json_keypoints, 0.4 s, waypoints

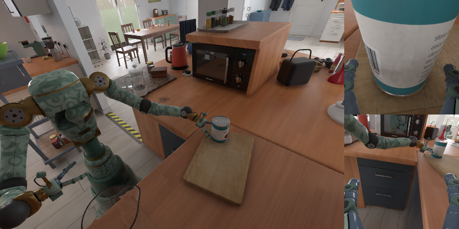R 371 -94 172, -10 99 -7, 98 11 17, 83, tips 0 -50 96, 0 49 97. L 554 442 56, 95 12 -29, 12 -99 0, 83, tips 0 50 96, 0 -49 97. Camera 832 -60 600, -60 52 -61, 71 70 -10
{"right": {"points": [383.2, -213.0, 181.0, 320.6, -99.7, 163.5, 421.5, -88.2, 181.5], "thumb": [0.0, -49.5, 96.5], "index": [0.0, 49.0, 96.9]}, "left": {"points": [440.3, 428.3, 90.9, 560.5, 391.1, 55.6, 548.0, 493.5, 56.0], "thumb": [0.0, 49.6, 96.4], "index": [0.0, -49.4, 96.7]}}

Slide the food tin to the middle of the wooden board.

{"right": {"points": [382.7, -213.1, 180.7, 320.0, -99.9, 163.2, 420.9, -88.3, 181.4]}, "left": {"points": [462.1, 431.4, 91.2, 582.2, 394.2, 55.8, 569.8, 496.6, 56.2]}}
